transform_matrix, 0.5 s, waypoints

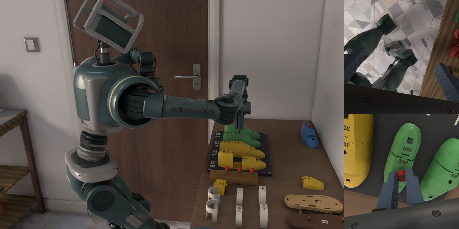R 565 -138 102, 0 -2 -100, 18 98 -2, 13. L 249 121 202, 1 -1 -100, 70 -71 1, 110. Base. Camera -352 -1244 716, 43 83 -36, 88 -48 -4
right matrix: -0.984 0.179 0.004 0.565 0.179 0.984 -0.018 -0.138 -0.008 -0.017 -1.000 0.102; gripper: 0.013
left matrix: 0.710 0.704 0.007 0.249 0.704 -0.710 -0.006 0.121 0.001 0.010 -1.000 0.202; gripper: 0.110
base: 0.000 0.000 0.000

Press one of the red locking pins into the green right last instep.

right matrix: -0.984 0.178 -0.003 0.565 0.178 0.984 -0.018 -0.138 0.000 -0.018 -1.000 0.071; gripper: 0.000
left matrix: 0.710 0.705 0.004 0.250 0.705 -0.710 -0.006 0.120 -0.001 0.007 -1.000 0.202
